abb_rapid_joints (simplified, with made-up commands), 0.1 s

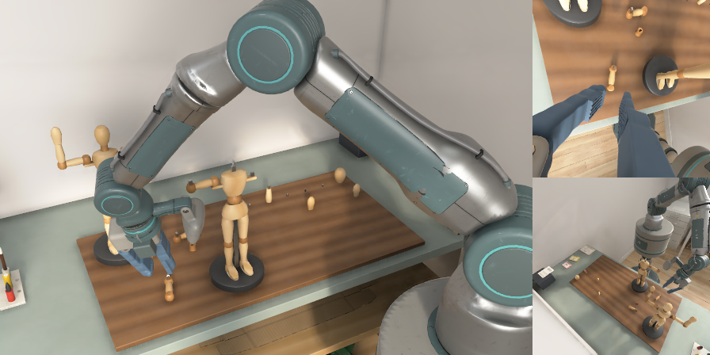R joints -58 48 93 -31 47 -89, 415 449 120, 29 -25 -92, -21 -96 20, 26. Torso joints 269. Camera -488 466 844, 83 -20 -51, -23 -97 0
MoveAbsJ [-58.5,48.1,92.6,-30.7,47.4,-88.6], v10, fine, tool0;
g_MoveTo 25.9;
Set_torso [269.2];

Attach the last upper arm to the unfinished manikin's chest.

MoveAbsJ [-59.0,51.3,94.4,-38.0,41.9,-84.4], v300, fine, tool0;
